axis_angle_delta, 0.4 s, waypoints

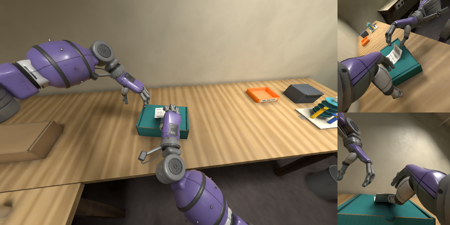R 490 18 122, 84 22 -50, 54 -33 78, 30, tips 15 25 124, 21 69 125, 4 69 125, -13 70 122. L 557 153 130, 1 11 -99, 7 99 11, 71, tips 15 -4 124, 21 -90 125, 4 -89 125, -13 -90 121. Base. Head 0 46. Camera 163 0 476, 69 0 -72, 0 -100 0

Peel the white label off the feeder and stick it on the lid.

right position: 0.0 0.0 0.0; gripper: 3.0; thumb: 0.1 -0.1 0.0; index: 0.0 0.0 0.0; middle: 0.0 0.0 0.0; ring: 0.0 0.0 0.0
left position: -0.5 -1.7 -3.9; rotation: 0.00 0.00 -1.00 1.0; gripper: 7.1; thumb: 0.0 -0.1 0.0; index: 0.0 0.0 0.0; middle: 0.0 0.0 0.0; ring: 0.0 0.1 0.0
base: 0.0 0.0 0.0
head: 0.1 0.0
